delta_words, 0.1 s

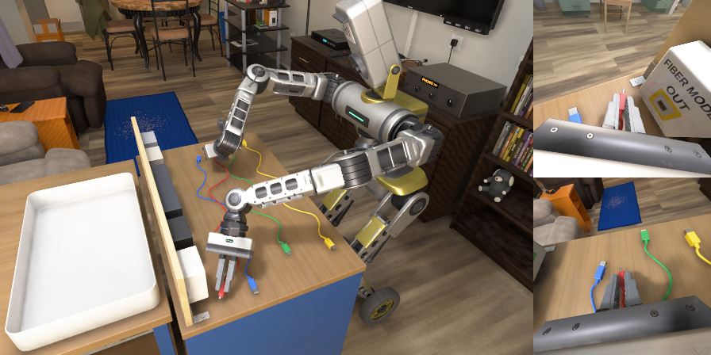R -189 705 1113, -37 64 67, 88 0 48, 11. L -95 710 529, -16 64 -75, -98 0 21, 11. Base. Camera 1543, 1 59 81, 100 -1 0

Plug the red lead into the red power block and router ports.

R left 8 up 28 near 25 ccw 16 close 11 L left 5 up 29 away 18 cw 10 close 11 B500500500
